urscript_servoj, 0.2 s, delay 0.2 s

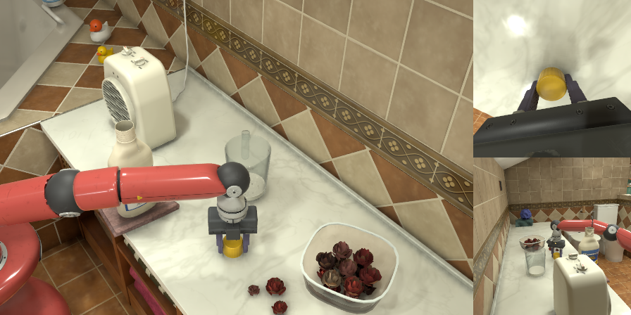R joints 53 62 39 37 -34 88 -85, 579 -452 17, 0 0 -100, 82 -57 0, 49. Torso joints 190. Camera 99 -1112 1004, 45 61 -65, 80 -60 0
servoj([0.9186, 1.0747, 0.6859, 0.6451, -0.5881, 1.5385, -1.4896])
rq_move(142)
set_torso([0.190])

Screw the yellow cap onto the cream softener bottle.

servoj([0.9613, 0.9989, 0.7644, 0.7168, -0.6210, 1.5746, -1.5560])
rq_move(165)
set_torso([0.191])
